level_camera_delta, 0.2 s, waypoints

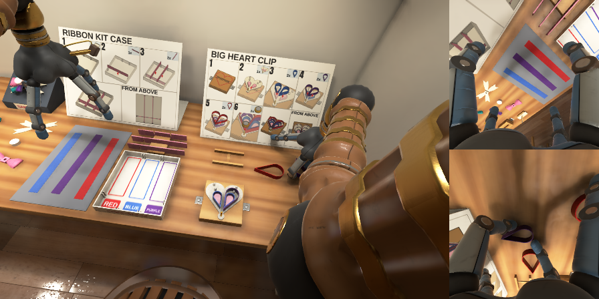R 301 549 425, -5 100 7, -82 -1 -58, 50, tips 0 -35 179, 144 0 160, 0 35 179, -144 0 159. L -404 410 497, 0 100 0, 98 0 -19, 195, tips 0 110 179, 110 0 179, 0 -110 179, -110 0 179. Camera 569, 6 74 67, 100 -8 0

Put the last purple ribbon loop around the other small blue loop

R500500500500500500492t500504500i502500498m500495500r499500499 L500500500
